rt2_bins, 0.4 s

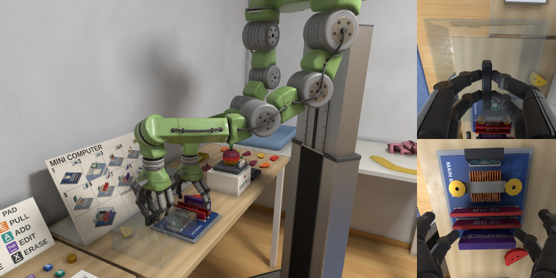R 429 -31 79, 0 0 -100, 66 -75 0, 126, tips 18 -84 140, 18 85 140, -18 54 146, -18 -54 146. L 589 150 148, 0 0 -100, 66 -75 0, 8, tips 19 12 146, 18 -12 146, -18 -11 146, -18 13 146. Base. Camera 728 961 616, -33 -90 -28, -94 34 1

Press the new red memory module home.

0 128 128 118 129 127 128 0 128 128 128 128 128 128 128 128 128 128 128 128 128 128 128 128 128 128 255 128 128 128 128 128 128 128 128 128 128 128 128 128 128 128
